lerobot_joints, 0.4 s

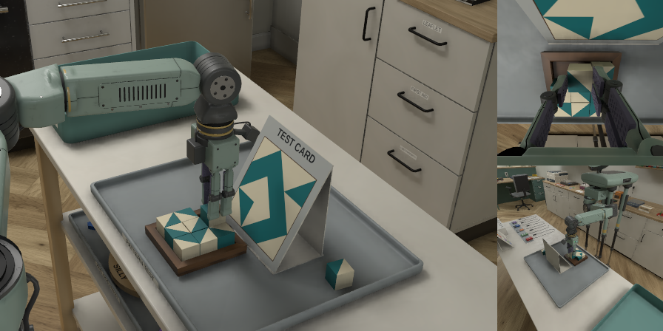R joints -82 106 92 90 74 88 -11, 671 328 89, 0 1 -100, 6 -100 -1, 34. Torso joints 619. Base. Camera 224 -618 828, 41 74 -53, 89 -46 4
{"j1.pos": -81.9, "j2.pos": 106.3, "j3.pos": 92.1, "j4.pos": 89.6, "j5.pos": 73.9, "j6.pos": 88.3, "j7.pos": -10.7, "grip.pos": 29, "t1.pos": 618.9, "forward.pos": 0.0, "left.pos": 0.0, "turn_left.pos": 0.0}

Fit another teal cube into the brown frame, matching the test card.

{"j1.pos": -82.1, "j2.pos": 105.3, "j3.pos": 93.0, "j4.pos": 90.7, "j5.pos": 75.0, "j6.pos": 87.1, "j7.pos": -11.4, "grip.pos": 0, "t1.pos": 618.9, "forward.pos": 0.0, "left.pos": 0.0, "turn_left.pos": 0.0}
